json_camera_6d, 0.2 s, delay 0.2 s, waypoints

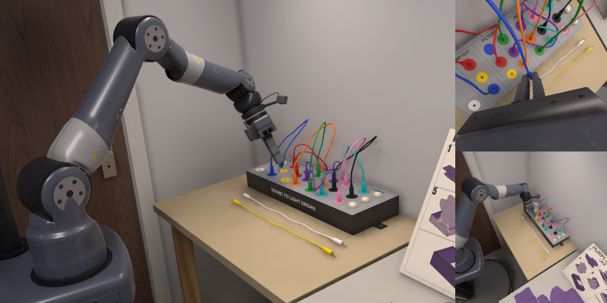R 138 20 1299, 48 88 1, 9 -3 -100, 9. Base. Camera 554, -11 -95 -30
{"arm": {"position": [0.138, 0.020, 1.299], "rotation": [0.875, -0.476, 0.092, 0.086, -0.033, -0.996], "gripper": 0.009}, "base": [0.000, 0.000, 0.000]}

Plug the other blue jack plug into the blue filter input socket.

{"arm": {"position": [0.144, -0.001, 1.327], "rotation": [0.820, -0.559, -0.125, -0.107, 0.065, -0.992], "gripper": 0.000}, "base": [0.000, 0.000, 0.000]}
